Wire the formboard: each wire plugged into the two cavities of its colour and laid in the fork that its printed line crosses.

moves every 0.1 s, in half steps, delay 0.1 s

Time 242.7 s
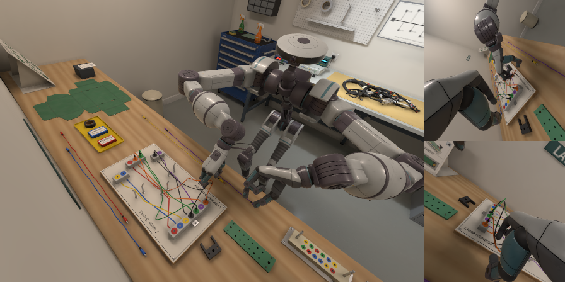C541 R521670378497600498432497427024t524528633i525589635m509554593e484616501 L552635334452579463573512433010t522464653i523421655m508446593e701618362

R466408516
R429424523
R395454530
R378478533
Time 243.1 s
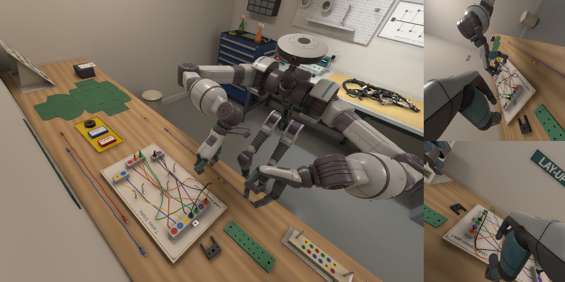C541 R509654382497600498432496427024t524528633i525589635m509554593e480609509 L553635334452579463573513433010t522464653i523421655m508446593e701618362

R372498536
R375502540t500502500i500499500
R381506545t500505500i500495500
R388508549e484506573
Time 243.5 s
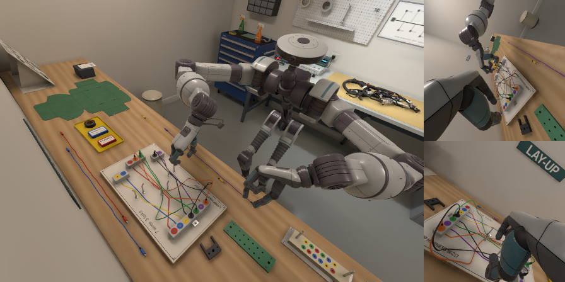C541 R483654391498600498432497427021t524529633i525588635m509554593e476611524 L552635334452579463573512433010t522464653i523421655m508446593e701618362

R403510546i500495500
R421510537i500495500
R446510525t500501500
R466506516t500502500i500495500
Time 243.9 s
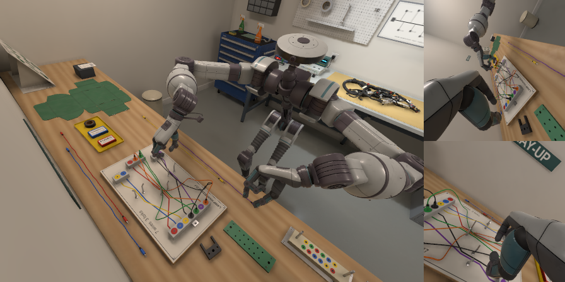C541 R466656399498600498432497427014t524533633i526581635m509554593e474612535 L552635334452579463573512433010t522464653i523421655m508446593e701618362

R486502506t500503500i500495500
Rt500504500
Ri500495500
Rt500503500i500495501
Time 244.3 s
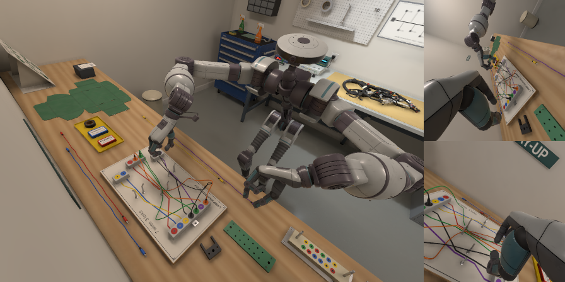C541 R464656400497600498432496427008t524537634i526576635m509554593e474613536 L552635334452579463573512433010t522464653i523421655m508446593e701618362

Rt500503500i501495500
Rt500503500i501495500
Rt500504500i501494500
Rt500504500
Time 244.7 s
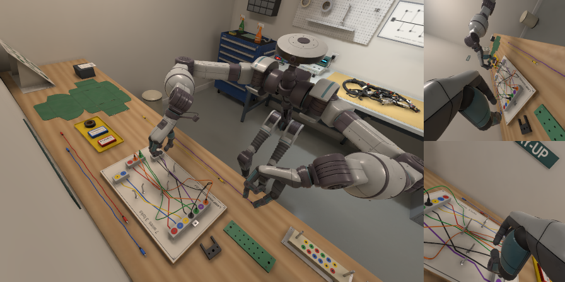C541 R464656400497600498432496427001t524540634i528569636m509554593e474613536 L552635334452579463573512433010t522464653i523421655m508446593e701618362

Rt500505500i500496500
Rt500505500
Rt500505500
R498502499t500505500
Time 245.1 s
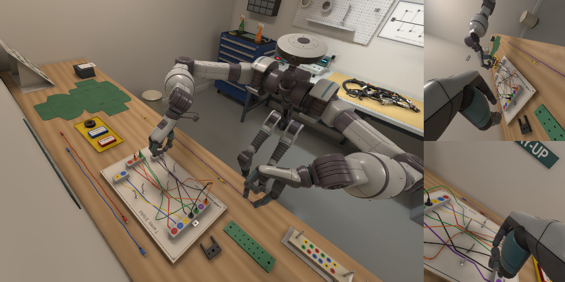C541 R464656400497600498432496427000t524546634i528566636m509554593e474613536 L552635334452579463573512433010t522464653i523421655m508446593e701618362

R499506497t500505500i500499500
R499510497t500502499i500498499
R498512495t501508495i502491495m500500497
R497514494t501505497i501494497m500499496
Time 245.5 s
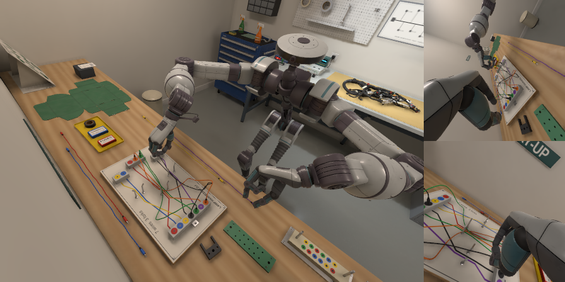C541 R464658399497600498432496427000t524549633i528565635m509554593e474614535 L552635334452579463573512433010t522464653i523421655m508446593e701618362

R498516495t500501499i500498499m500499496
R497516496i500499499m500500496
R497514496498498499500t500501499i500499499m500500496
R497510496
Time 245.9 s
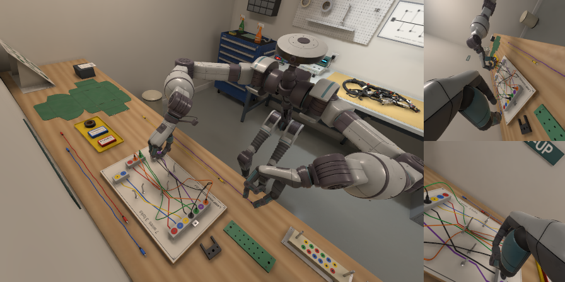C541 R463661398497600497432496427000t524548633i528565635m509554587e474615535 L552635334452579463573512433010t522464653i523421655m508446593e701618362

R499508497i500499499m500501498
R499508497m500501499
R501520498t500501499
R500536500
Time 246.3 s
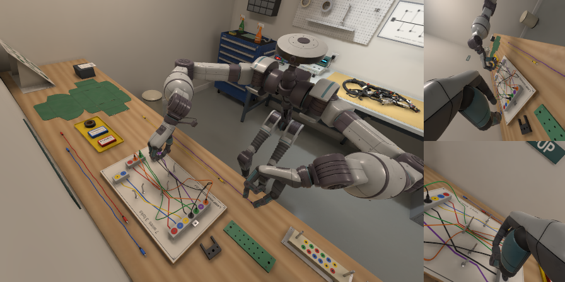C541 R463663397498600497432496426000t524548633i528565635m509555585e474616535 L552635334452579463573512433010t522464653i523421655m508446593e701618362

R500554500
R497562501
R496568507
R494566515i501498499e499522515
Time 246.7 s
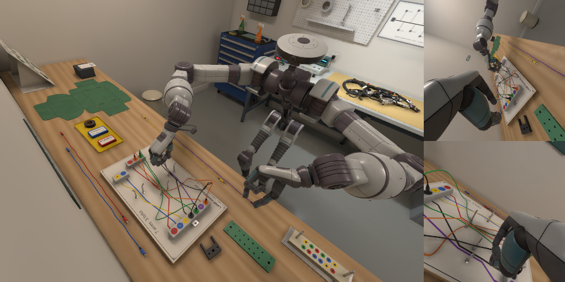C541 R463676398498600497432496426000t524548633i528565635m509555585e474622535 L552635334452579463573512433010t522464653i523421655m508446593e701618362

R495554518t502509496i502491495m500500501
R494538515t503517491i504484490m500500499
R498520508t504522488i504480487m500500497
R501504503m500500496
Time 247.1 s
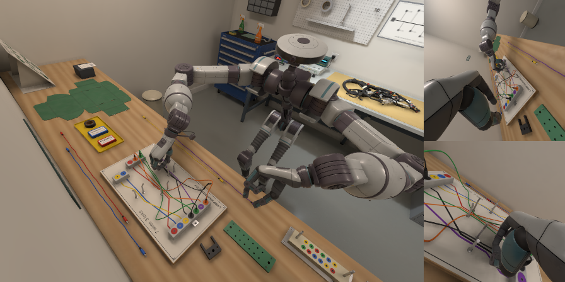C541 R462684401498600497432496426000t523549632i528563634m509555584e474625538 L552635334452579463573512433010t522464653i523421655m508446593e701618362

R501486498m500500496
R501468498t504521487i504480486m500501497
R500438500m500501497
R501412503
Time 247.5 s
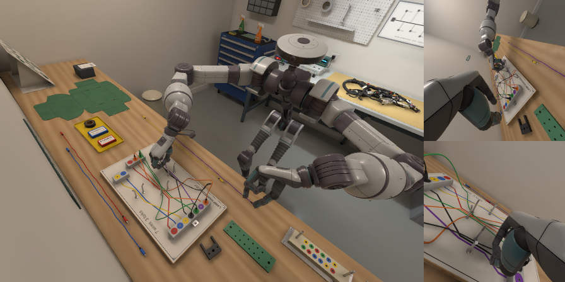C541 R462678401498600497432496426000t523550633i529563634m509556580e473622538 L552635334452579463573512433010t522464653i523421655m508446593e701618362

R504392505
R508388506i504481486
R511400513t503514491i502488491m500499503
R514420516t502500497i500503498m500500507e501460507
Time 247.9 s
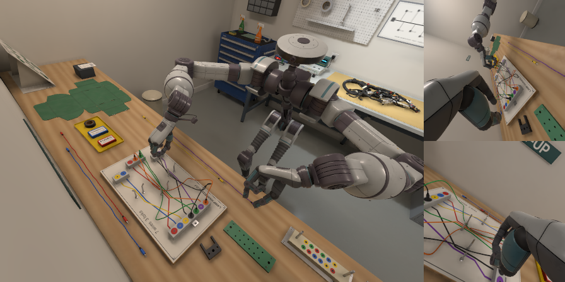C541 R464656402498600497432496426000t523550633i529563634m509555579e473614539 L552635334452579463573513433010t522464653i523421655m508446593e701618362

R512446516t500489501i498514501m500497510e501470507
R509468509t500488501i498515502m500499510e501480503
R503488504m500500507
Rt500496500m500501504
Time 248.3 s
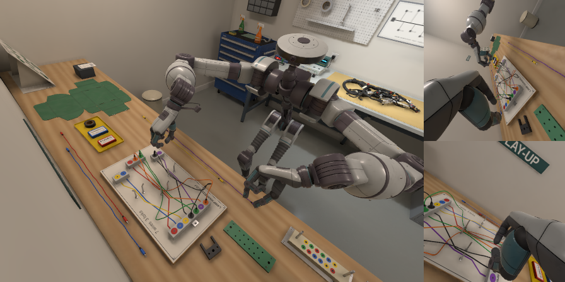C541 R466648404497600497432496426006t523539633i527577635m509554591e473609541 L552635334452579463573512433010t522464653i523421655m508446593e701618362

Ri500501500
Rt501501500
Ri500499500
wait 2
R515504501i500499499
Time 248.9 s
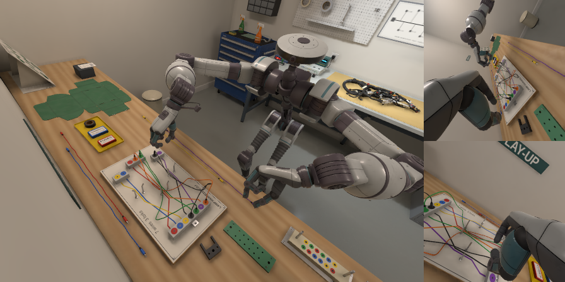C541 R465648404498600497432496426006t524539633i527577636m509554593e473609541 L552635334452579463573512433010t522464653i523421655m508446593e701618362

R535508503500502500500t500504499i500496498m500500498
R567514506t500501500i500499500m499500500
R594518507500502500500t500504499i500496499m500500498
R616524507500504500500t500499501i500501501m500500501
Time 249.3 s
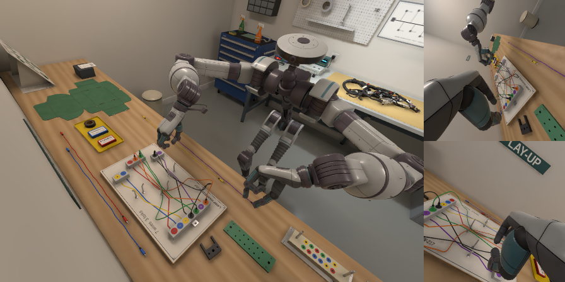C541 R478651405498600497432496427003t524541633i527575635m508554592e473610540 L552635334452579463573512433010t522464653i523421655m508446593e701618362

R625528508
R630530508501504498500
R629530510e508502452
R622540509503502499500e509506446
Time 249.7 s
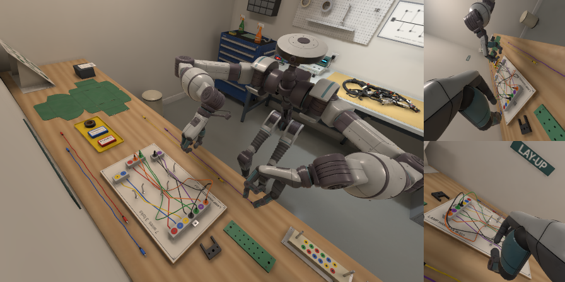C541 R504657407498600497429496429004t524541633i527576635m509554592e474611533 L552635334452579463573512433010t522464653i523421655m508446593e701618362

R614554507502502501500e510514444
R592582506
R566598504501502498500
R537606504501502498500
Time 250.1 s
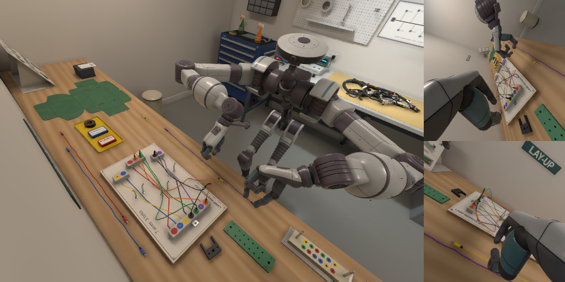C541 R524672409497600497428496430004t524541633i527576635m509554592e476618523 L553635334452579463573512433010t522464653i523421655m508446593e701617362

R515588501
R504564500
R502538501
R500516500
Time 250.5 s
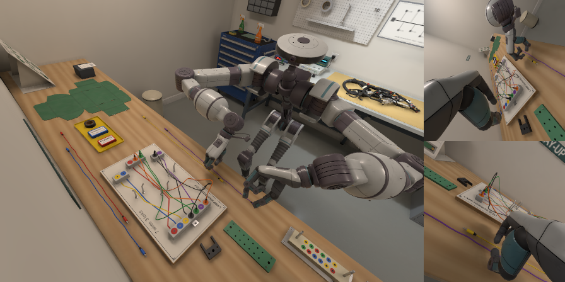C541 R526686409497600497428496431004t524541633i527576635m509554592e477626522 L552635334452579463573512433010t522464653i523421655m508446593e701618362

hold
hold
R500500500
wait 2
R500506500
R496518498500498500500
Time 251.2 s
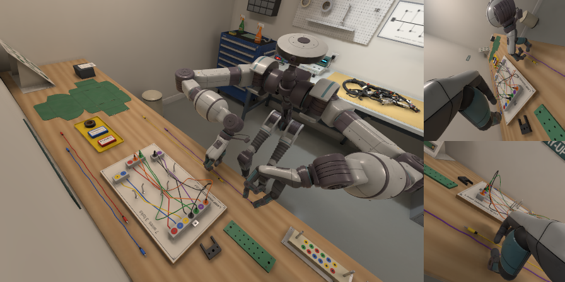C541 R526687409497600497428496431004t524541633i527576635m509554592e477626522 L552635334452579463573512433010t522464653i523421655m508446593e701618362

R496526498
R498524499
R500518500
R500510500
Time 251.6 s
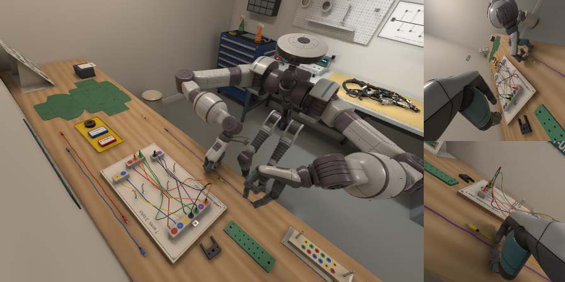C541 R525691408497600497429496430004t524541633i527576635m509554592e477628522 L552635334452579463573512433010t522464653i523421655m508446593e701618362

R500508500
Ri499501501
hold
hold
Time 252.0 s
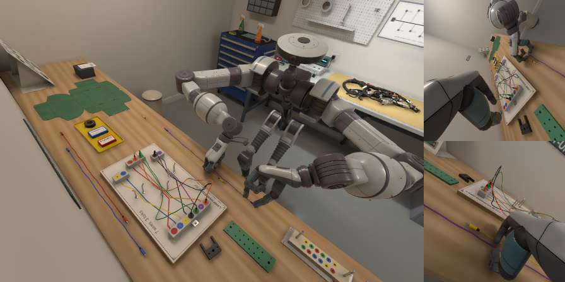C541 R525692408497600497429496430004t524541633i527576635m509554592e477629522 L552635334452579463573512433010t522464653i523421655m508446593e701618362

Rt500504500i500498501
R500506500t500505500i500496501
hold
Rt500504500i500501500
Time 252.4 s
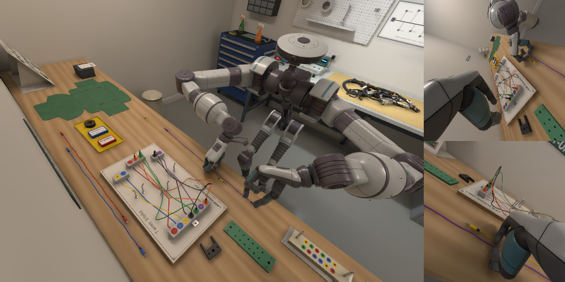C541 R525691408497600497429495430000t524544633i527574635m509554592e477629522 L552635334452579463573512433010t522464653i523421655m508446593e701618362

Rt500503500
Rt500503500
Rt500503500
Rt500504500i500501501
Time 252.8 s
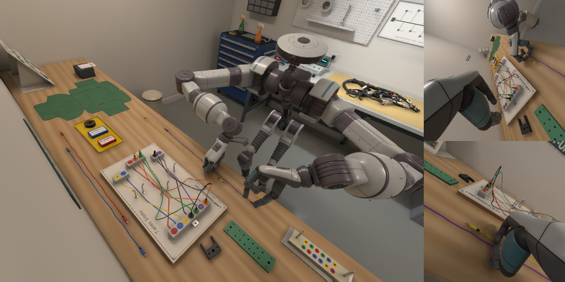C541 R525692408497600497429496430000t524548633i527575634m509554592e477629522 L552635334452579463573512433010t522464653i523421655m508446593e701618362

hold
Rt500504500
Rt500503500
Rt500504500
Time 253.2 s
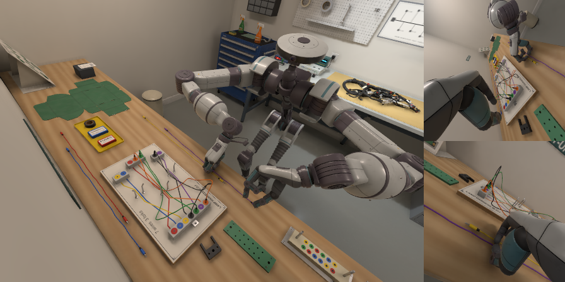C541 R525692408497600497429496430000t524552633i527575634m509554592e477629522 L552635334452579463573512433010t522464653i523421655m508446593e701618362

Rt500500499i500499500
Rt501507495i501492497m500500498
Rt500502500i500498501m500500501
Rt500501500i500499500m500500501
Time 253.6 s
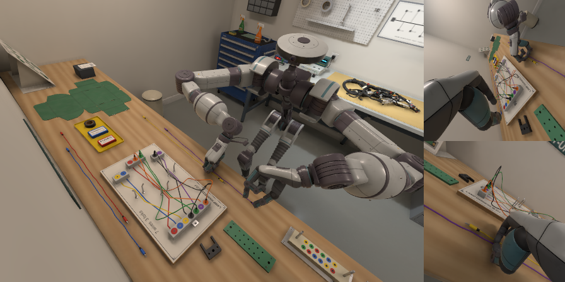C541 R525692408497600497429496430000t525555632i527573634m509554592e477629522 L552635334452579463573512433010t522464653i523421655m508446593e701618362

Rt501509496i501492497m500500498
Rt503517489i503484491m500499496
Rt504519487i504481489
Rm500500496
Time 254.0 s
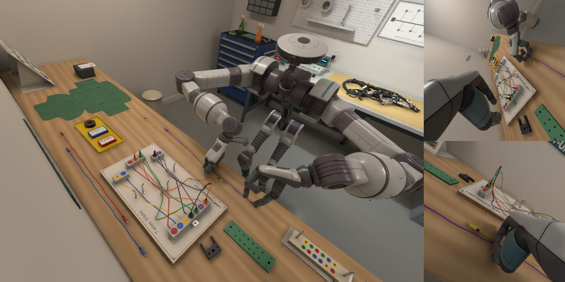C541 R525692408497600497429496430000t525557632i527573634m509554590e477629522 L552635334452579463573512433010t522464653i523421655m508446593e701618362

Rm500500496
Rm500500496
R500494500m500500496
R500486500m500500496
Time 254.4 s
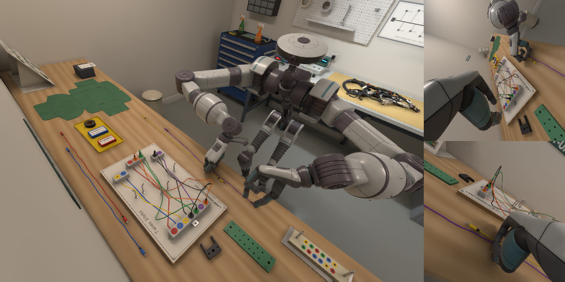C541 R525692408497600497429496430000t525557632i527573634m509554585e477628522 L552635334452579463573512433010t522464653i523421655m508446593e701618362

R502466501m500500496
R501440503t504519487i504481489m500501497
R499414502496500503500m500501498
R500400500494498506500m500502498
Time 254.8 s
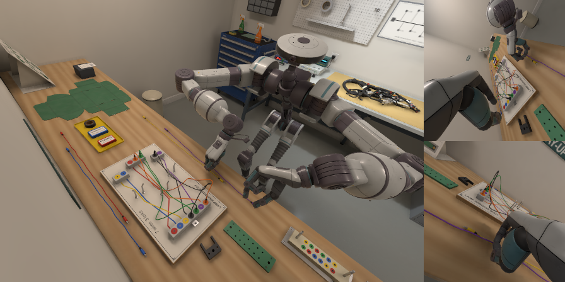C541 R525683408497600497429496430000t525557632i527573634m509554580e476623523 L552635334452579463573512433010t522464653i523421655m508446593e701618362

R502384501491498509500i504481489
R502372501489498512500
R502364501488498514500e500430504
R503362499486498513500t504520486i504480488e504422505
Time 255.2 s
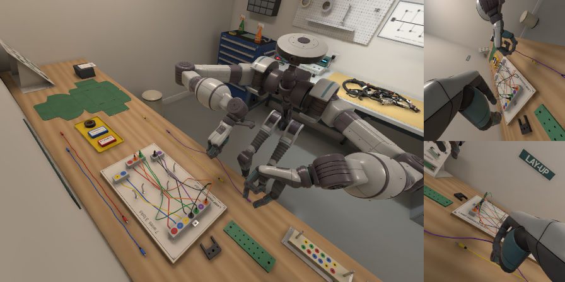C541 R525658408490599489430486430000t525556633i527572635m509556579e476611524 L552635334452579463573512433010t522464653i523421655m508446593e701618362

R502362501486498513500e503426506
R502360501486498513500
R497368505488498514500
R491360509485498515500
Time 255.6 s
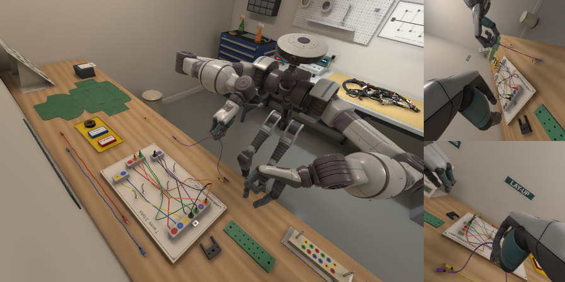C541 R525629408481596479433472431000t525557633i528572635m509556579e477596525 L552636334452579463573512433010t521464653i523421655m508446593e701618362

R476372524489498512500
R456384544490498510500
R434404564492500507500
R418430581493500505500e491494624
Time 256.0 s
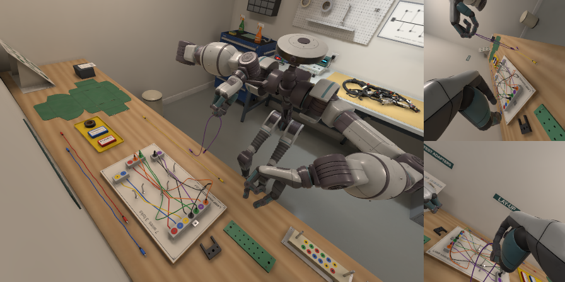C541 R518603414473592471437461433000t525557633i528572635m509556579e477588538 L553635334452579463573513433010t521464653i523421655m508446593e701618362

R407452589
R404466591
R408476587
R417480578
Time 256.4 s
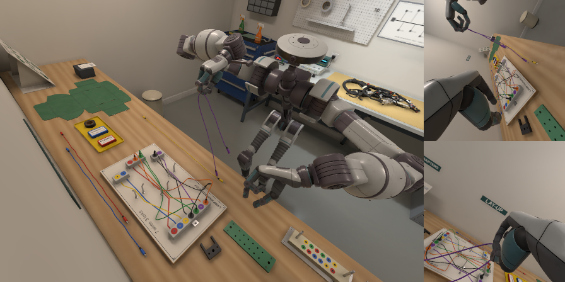C541 R499593432472591469438458434000t525557633i528572635m509556579e476592566 L552635334452579463573513433010t521464653i523421655m508446593e701618362

R430484567
R444486554e513512573
R460490537502500501500
R476492524
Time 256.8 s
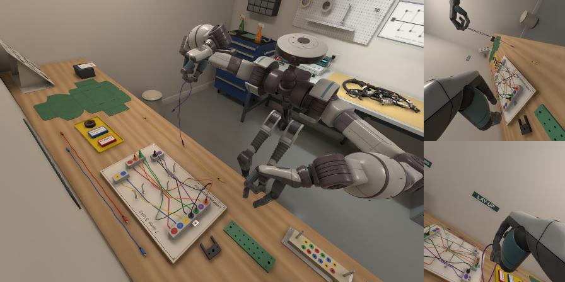C541 R486590445472591469438458434000t525557633i528572635m509556579e479595581 L552635334452579463573512433010t521464653i523421655m508446593e701618362

R486498513
hold
hold
hold
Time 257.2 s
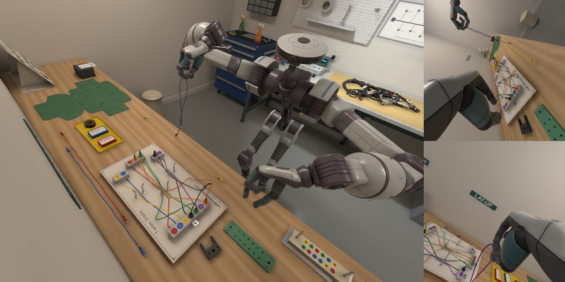C541 R483589448472591470438458433000t525557633i528572635m509556579e479596583 L552635334452579463573512433010t521464653i523421655m508446593e701618362

hold
hold
hold
hold
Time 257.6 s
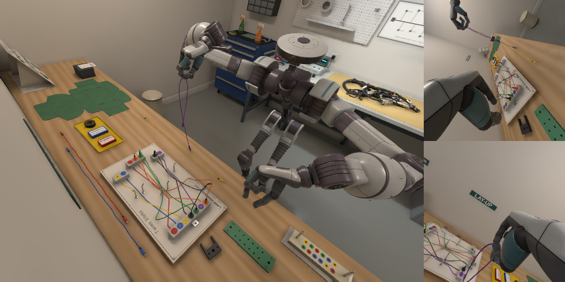C541 R483589448472591470438458433000t525557633i528572635m509556579e479596583 L552635334452579463573512433010t521464653i523421655m508446593e701618362

R500498500
R500490500
R500478500 L499500502
R500456500497500501500 L493500510
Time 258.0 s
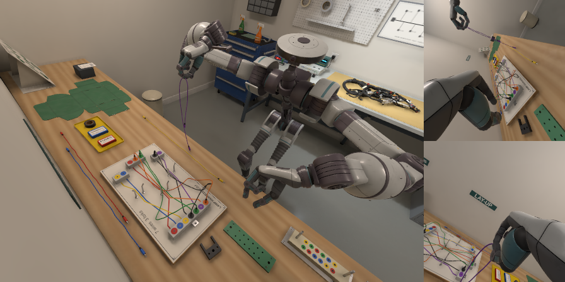C541 R483588448472591470438458433000t525557633i528572635m509556579e479595582 L552635334452579463573512433010t521464653i523421655m508446593e701618362

R500434500 L483500518
R497410496 L467498537
R493396492e503450461 L453498554
R488394484e503446456 L434500576e450488487
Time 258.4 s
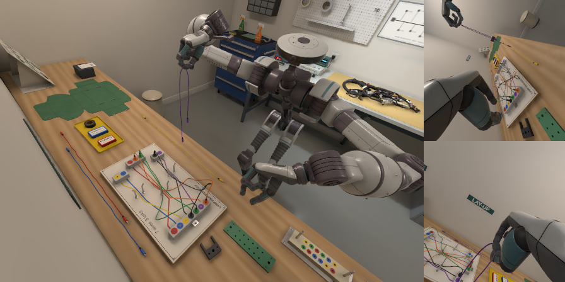C541 R483573447471591469438458434000t525557633i528572635m509556579e479589577 L548635340452579463573513433010t521464653i523421655m508446593e696617361

R482404479e505450453 L421498589e436484488
R475422471 L411496600e425484487
R467442464 L409500603e417482490
R461462459 L409498603500502500500e409482492
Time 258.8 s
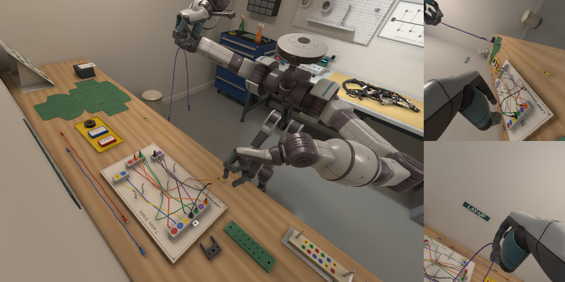C541 R479554442472591469438458433000t525557633i528572635m509556579e480580567 L531635358452580463573512433010t521464653i523421655m508446593e682614358

R460474456 L410496606e407478496
R460492456 L411500604
R461496454 L409494603
R461502454 L411500604e393488509
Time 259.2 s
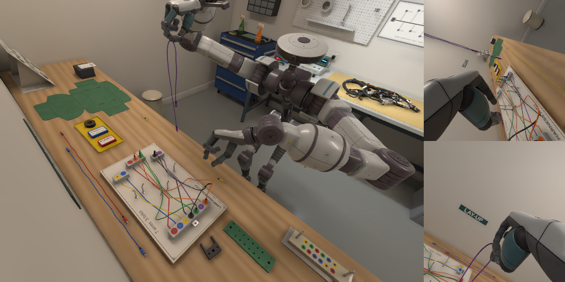C541 R471550433472591469438458433000t525557633i528572635m509556579e479578559 L512634380452580463573512433010t521464653i523421655m508446593e661610358

R461500454 L409498603e392480515
R464502458 L409498603e389484520
R466500462 L411496604e386486527
R470504468500500500500 L412502605e387488533
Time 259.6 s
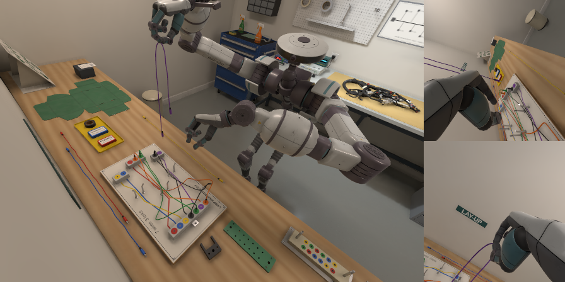C541 R463550424472591469438458433000t525557633i528572635m509556579e479578552 L493634401452580463573512433010t521464653i523421655m508446593e638607362

R477496474 L412494598
R484500483 L420498591
R490500488 L431498579
R497500494 L446498564e435492533
